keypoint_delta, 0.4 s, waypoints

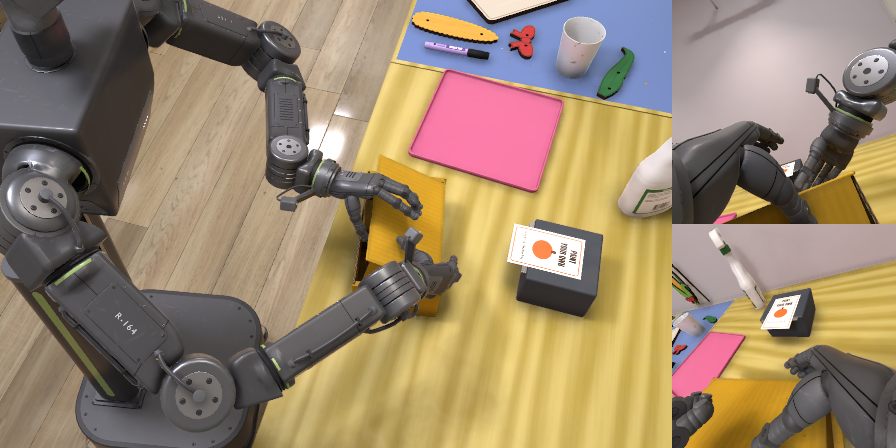R 150 978 615, -8 50 86, 89 42 -16, 81, tips 13 -10 103, 17 89 104, 3 89 105, -10 90 102, -21 89 85. L 85 930 636, 59 63 -50, -73 68 -1, 81, tips 13 13 101, 18 -89 104, 3 -89 105, -10 -90 102, -23 -87 86. Base. Camera 1091, 0 82 57, 100 0 0

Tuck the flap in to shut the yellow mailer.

R476507507521543491536493490t500500500i500499501m500499500r499500500l491495503 L470490514507497500499501501t499496503i500511501m500507500r500508500l500506503 B500500500
